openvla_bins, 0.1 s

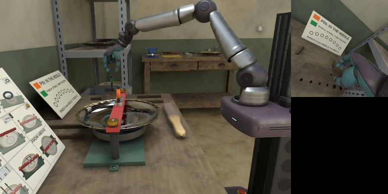R -176 -146 1104, 2 96 27, -98 -3 18, 32, tips 15 23 125, 23 71 126, 6 70 125, -10 40 66, -21 39 60. Base. Camera 1147, -1 -96 -28

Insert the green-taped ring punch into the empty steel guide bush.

124 128 148 128 140 131 86 128 128 128 128 128 128 128 128 128 128 128 128 128 128 128 128 128 128
